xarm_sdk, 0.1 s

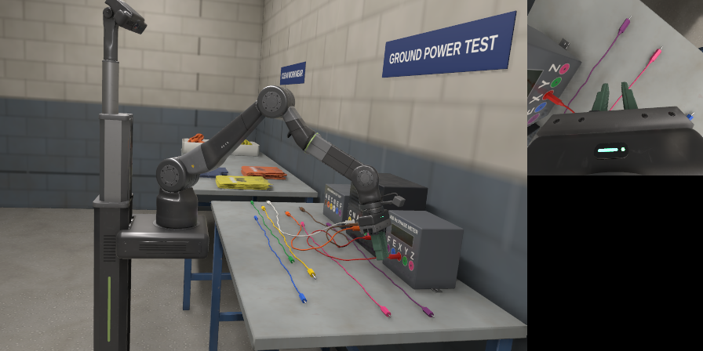R 646 -423 954, 23 -25 -94, -74 -68 0, 23. Base. Camera 84 -1546 1370, 18 97 -17, 98 -17 7
arm.set_servo_cartesian([646.4, -422.5, 954.1, -179.7, -19.8, -47.6])
arm.set_gripper_position(174)
base.move(0.0, 0.0, 0.0)

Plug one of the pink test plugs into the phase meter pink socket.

arm.set_servo_cartesian([636.6, -446.7, 950.5, -179.8, -19.8, -56.8])
